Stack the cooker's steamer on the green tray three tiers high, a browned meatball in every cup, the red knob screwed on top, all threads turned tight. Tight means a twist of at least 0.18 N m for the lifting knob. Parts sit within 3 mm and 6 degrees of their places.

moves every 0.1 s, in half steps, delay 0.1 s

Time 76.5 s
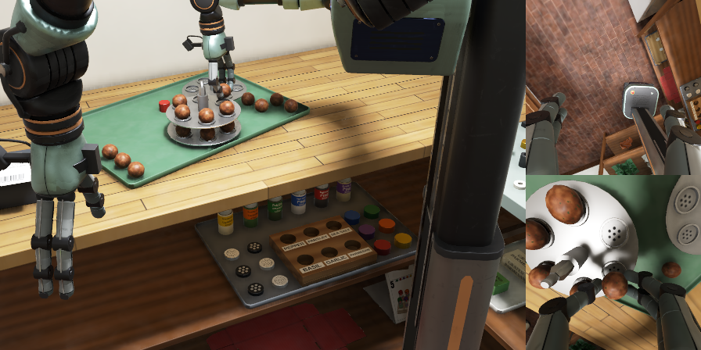C532 R476663616512599496527500596027t500478645i512522646m488522646e547595602 L447614400500600500509500600126t500575645i512426647m488426647e494496374

hold
hold
R500510500
R497522501t500507499i500495499m500494499
R498520499t500502500i500498500m500498500
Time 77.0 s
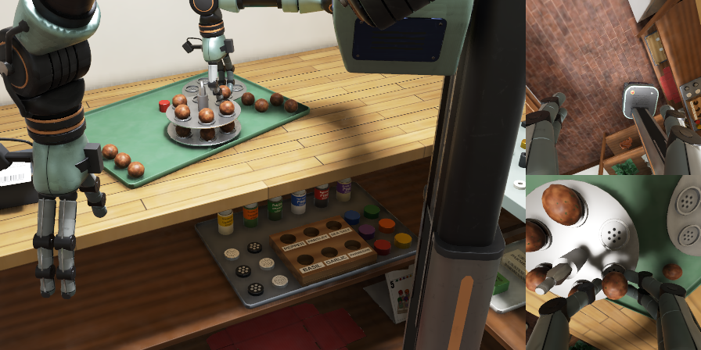C532 R476664617512599497526500596027t500478645i512522646m488522646e547596601 L448614400500600500509500600126t500575645i512426647m488426647e494496374

R503508499t500499500i500501500m500501500
R504502500t500498500i500502500m500502500
Rt500497500i500504500m500504500
R503498499
R503492499t500497500i500503500m500503500
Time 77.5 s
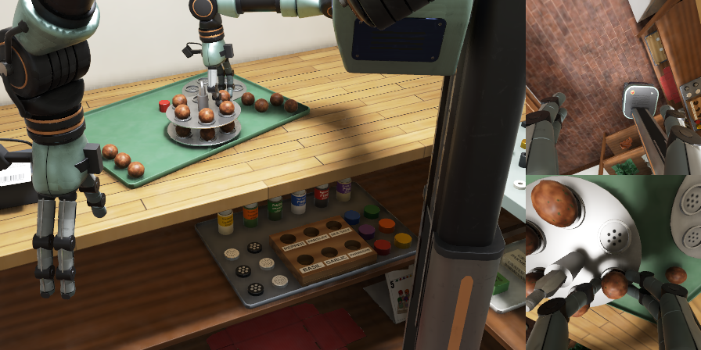C532 R476666617512599497526500596034t500474646i512526647m488526647e546597600 L448614400500600500509500600126t500575645i512426647m488426647e494496374

R502470501t500495500i500504500m500504500
R507450507
R519448526501500503500
R530462550501500506500
R544494576502500508500t500499500
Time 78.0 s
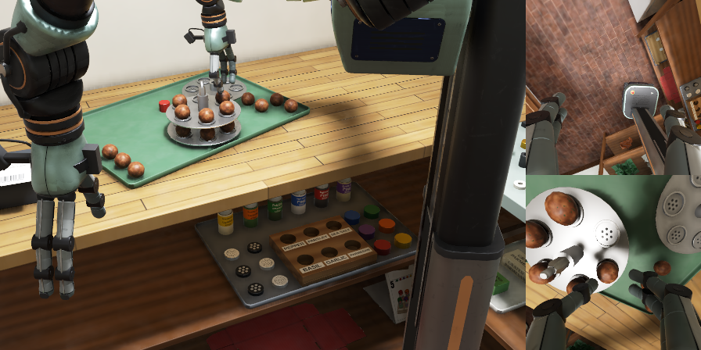C532 R478658621511599497526500596043t500470646i512529647m488529647e549591606 L448614400500600500509500600126t500575645i512426647m488426647e494496374

R555524595504500512500
R557550596503500514500
R549562586502500511500
R531558556503500507500
R516548527502500504500
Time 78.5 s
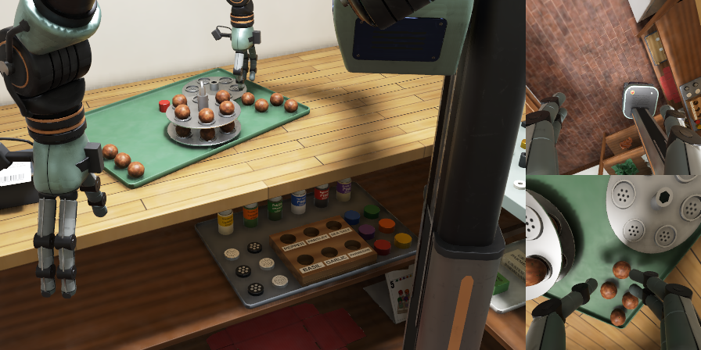C532 R491669645501600499527500596043t500469646i512530647m488530647e556580612 L448614400500600500509500600126t500575645i512426647m488426647e494496374

R506528506
hold
hold
hold
R503518499
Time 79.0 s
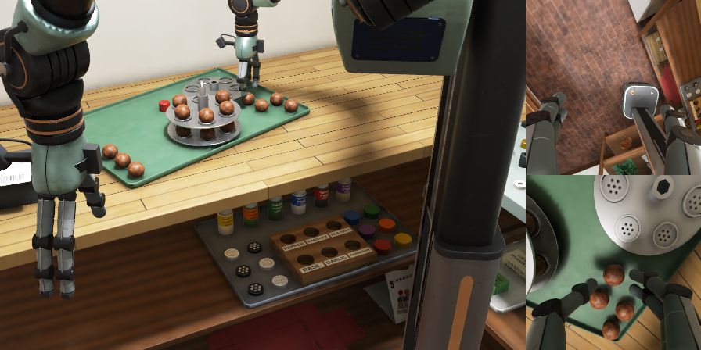C532 R492673646500600500526500596043t500469646i512530647m488530647e556583610 L448614400500600500509500600126t500575645i512426647m488426647e494496374

R503536499t500501500m500499500
R501538498t500505499i500497499m500496499
R501526498t500504500i500497500m500496500
R501514498t500511500i500489500m500489500
Rt500511500i500489500m500489500
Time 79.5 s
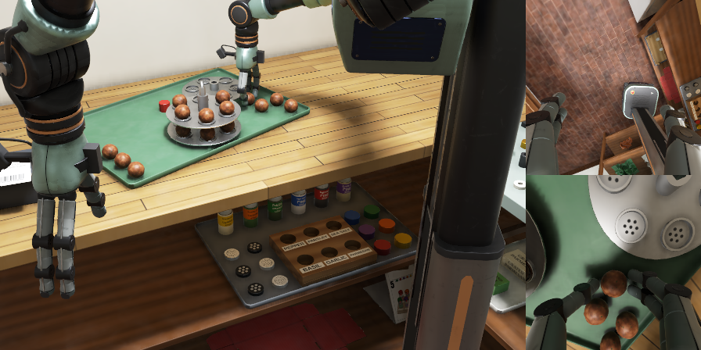C532 R492681646500600500526500596035t500474646i512526646m488525647e553590606 L448614400500600500509500600126t500575645i512426647m488426647e494496374

Rt500511500i500488500m500489500
Rt500502499i500500499m500499499
R503500499t500506497i500498498m500497498
Rt500509496i500495497m500495497
hold
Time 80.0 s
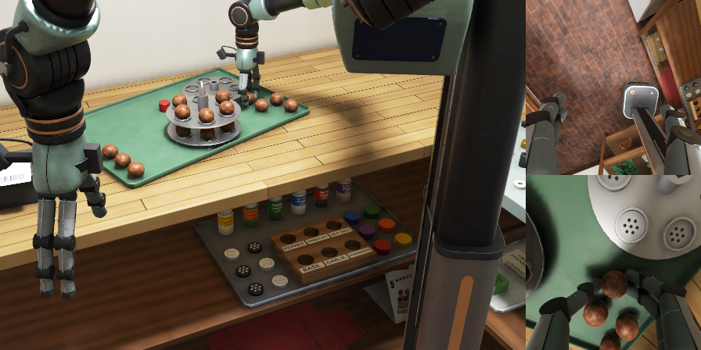C532 R492681646500600500526500596029t500477646i512524646m488523647e553590606 L448614400500600500509500600126t500575645i512426647m488426647e494496374

Rt500509497i500492498m500492498
hold
hold
hold
R501492498
R497470493
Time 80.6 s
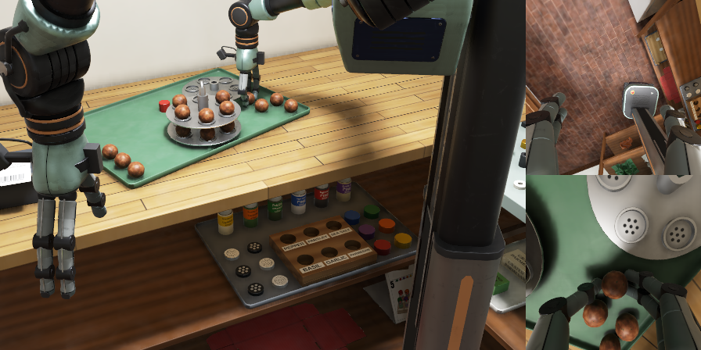C532 R492681646500600500527500596028t500477645i512523646m488522647e553590606 L448614400500600500509500600126t500575645i512426647m488426647e494496374

R487444487
R462428466
R439424444
R420432432
R414444427
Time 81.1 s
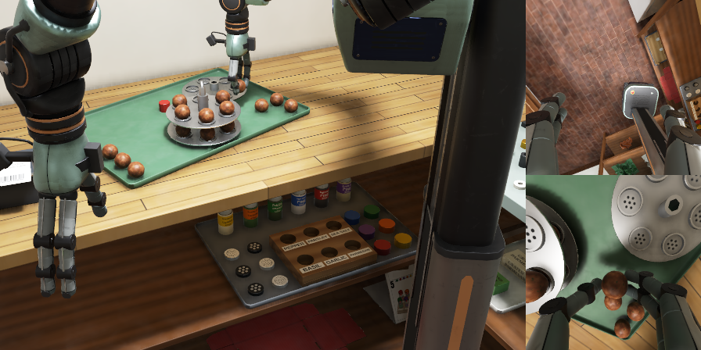C532 R484668639500600500526500596028t500477645i512523646m488522647e554584610 L448614400500600500509500600126t500575645i512426647m488426647e494496374

R414462427
R420478432
R447502454
R476520475
R494518491
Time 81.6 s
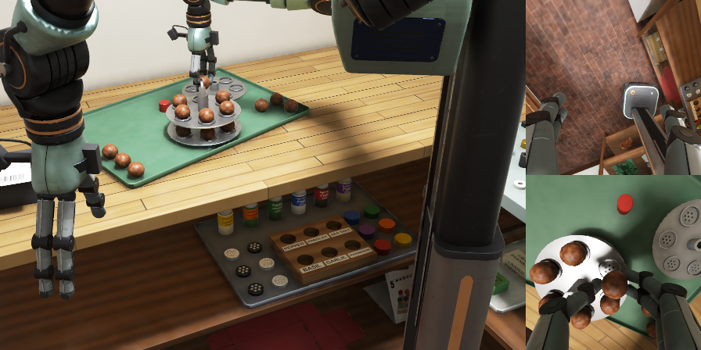C532 R463661622500600500527500596028t500477645i512523646m488522647e539597599 L447615400500600500509500600126t500575645i512426647m488426647e494496374

hold
hold
hold
R501510498
R498522499t500507498i500495499m500495499
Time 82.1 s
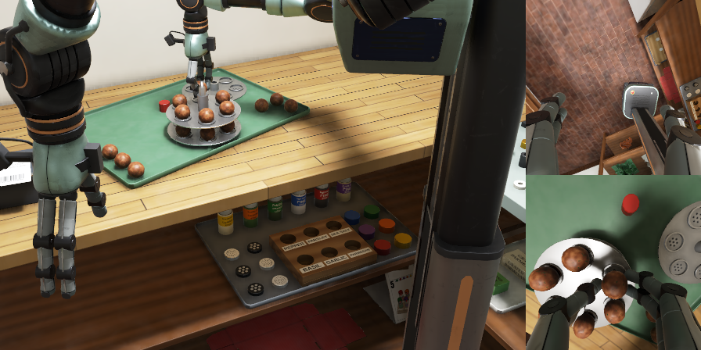C532 R462663621500600500526500596028t500477645i512523646m488522647e538598598 L448614400500600500509500600126t500575645i512426647m488426647e494496374

R501520498t500502500i500498500m500498500
R500508500t500499500i500501500m500501500
R503502499t500498500i500502500m500502500
Rt500497500i500503500m500503500
R503498499i500503500m500503500
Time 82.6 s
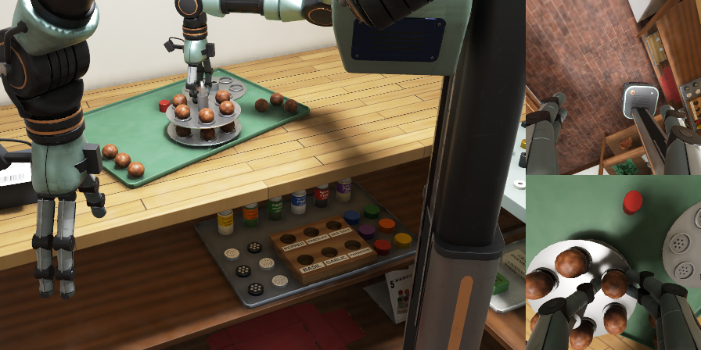C532 R462666621500600500526500596032t500475646i512525647m488524647e537600597 L448614400500600500509500600126t500575645i512426647m488426647e494496374

R502492501t500500499i500500499m500500499
R502472501i500498500
R505452508501504503500m500499500
R508450532503510507500
R512460558504518512500t500499500
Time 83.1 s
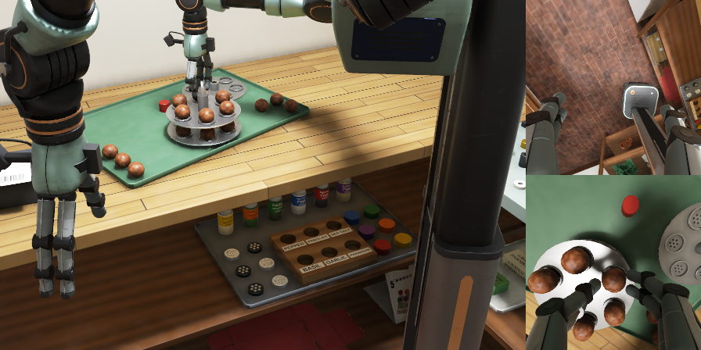C532 R462660623499600501528500596033t500475645i512525646m488525646e540595601 L448614400500600500509500600126t500575645i512426647m488426647e494496374

R516484586505528518500t500499501
R518508609508534522500
R518526616512536522500
R518536616515536521500
R518544609515536521500
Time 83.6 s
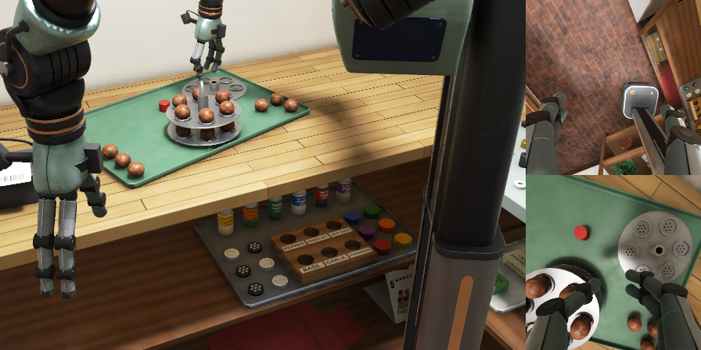C532 R465661649484598510553500585034t500474646i512525646m488525647e545587608 L448614400500600500509500600126t500575645i512426647m488426647e494496374

R516546601514534519500
R512544574511524512500
R508538546509516508500
R504524519
hold
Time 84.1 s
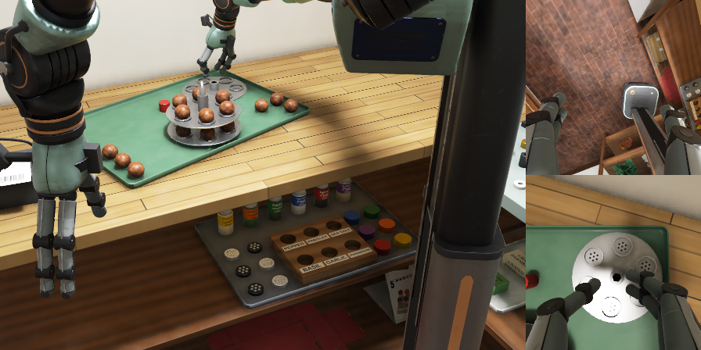C532 R468671669476594523571501571034t500474646i512525647m488525647e538590605 L448614400500600500509500600126t500575645i512426647m488426647e494496374

R501498498
hold
R501502498t500501500m500499500
R501520498t500505498i500497499m500496499
R501538498t500504500i500497500m500497500
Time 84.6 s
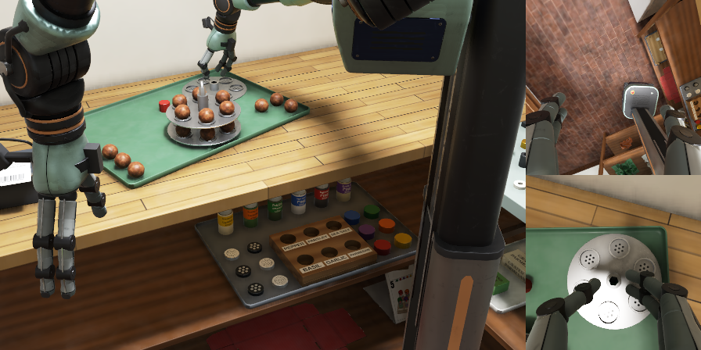C532 R468673670476594524571500570033t500474646i512525646m488524647e536591604 L448614400500600500509500600126t500575645i512426647m488426647e494496374

R501538498t500506498i500496499m500496499
R500528496t500501500i500498500m500498500
R501512498503500499500t500504500i500496500m500495500
R504504498
Rt500503501i500496501
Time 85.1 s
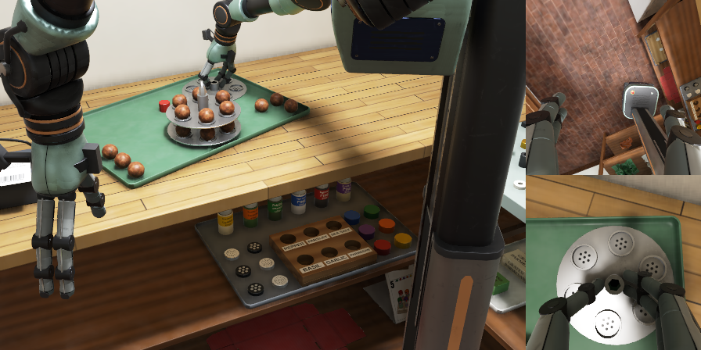C532 R467680670476594525571500570023t500479645i512520646m488519646e531593602 L448614400500600500509500600126t500575645i512426647m488426647e494496374

Rt500498500i500496500m500496500
Ri500496500
Rt500507498i500496499m500496499
Rt500516495i500491497m500491497
R501498498t500522491i500487494m500486494
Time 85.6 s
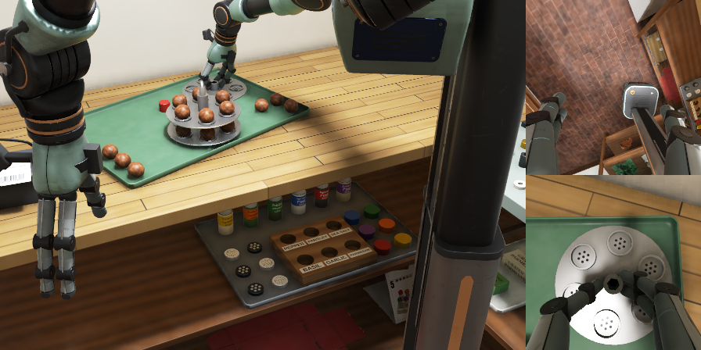C532 R468680670476594525571499570020t500479645i512516646m488516646e531593602 L448614400500600500509500600126t500575645i512426647m488426647e494496374

R501486498t500519492i500486494m500487495
R501468498t500519492i500485494m500486495
R502436494499502502500t500516493i500486494m500487495
R504410483t500518492i500484493m500486495
R503398462500506500500
